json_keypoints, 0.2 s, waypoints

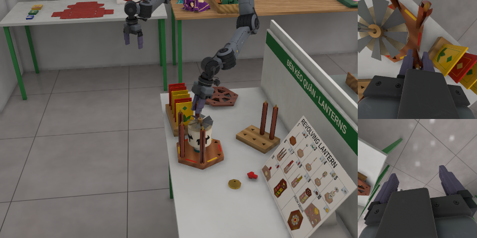R 260 -293 267, 0 0 -100, 0 -100 0, 94. L 507 340 181, 32 -11 -94, -31 -95 0, 22. Base. Camera 1708 1228 1080, -65 -54 -54, -63 78 -2
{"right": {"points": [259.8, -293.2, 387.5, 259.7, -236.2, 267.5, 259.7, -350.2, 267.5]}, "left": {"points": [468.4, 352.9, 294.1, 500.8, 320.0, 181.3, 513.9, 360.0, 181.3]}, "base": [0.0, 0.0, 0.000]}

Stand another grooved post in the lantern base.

{"right": {"points": [259.8, -293.3, 387.5, 259.7, -236.2, 267.5, 259.7, -350.2, 267.5]}, "left": {"points": [468.3, 353.4, 288.1, 501.8, 323.3, 175.4, 512.9, 357.9, 175.3]}}
